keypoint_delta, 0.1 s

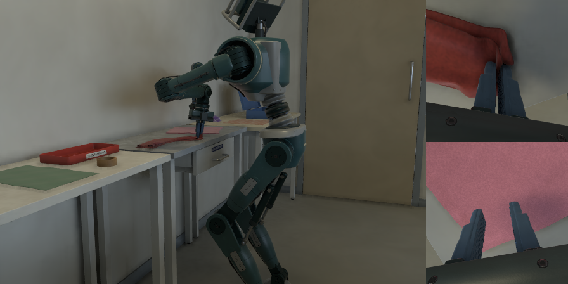R -84 133 2163, 0 100 -1, -92 0 39, 30. L -68 253 1849, -12 99 -4, 91 12 40, 5. Base. Camera 1048, 0 15 99, 100 0 0

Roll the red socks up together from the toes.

R500500500 L497503499496500497505501501 B500500500
